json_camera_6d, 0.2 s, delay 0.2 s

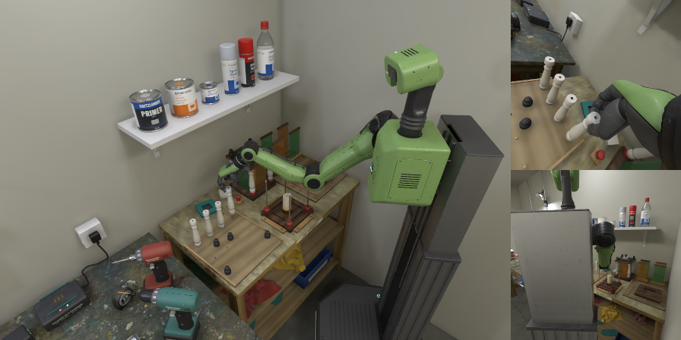R -118 81 1393, 5 81 59, -98 -7 17, 18, tips 15 30 124, 24 64 126, 5 62 125, -10 37 59. Base. Camera 1067, -5 -81 -58
{"arm": {"position": [-0.118, 0.081, 1.393], "rotation": [-0.178, 0.584, -0.792, -0.983, -0.068, 0.170], "gripper": 0.018, "thumb": [0.015, 0.030, 0.124], "index": [0.024, 0.064, 0.126], "middle": [0.005, 0.062, 0.125], "ring": [-0.010, 0.037, 0.059]}, "base": [0.000, 0.000, 0.000]}

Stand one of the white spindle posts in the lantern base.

{"arm": {"position": [-0.119, 0.062, 1.378], "rotation": [-0.177, 0.583, -0.793, -0.983, -0.067, 0.170], "gripper": 0.003, "thumb": [0.017, 0.047, 0.119], "index": [0.022, 0.054, 0.122], "middle": [0.006, 0.055, 0.122], "ring": [-0.010, 0.037, 0.059]}, "base": [0.000, 0.000, 0.000]}
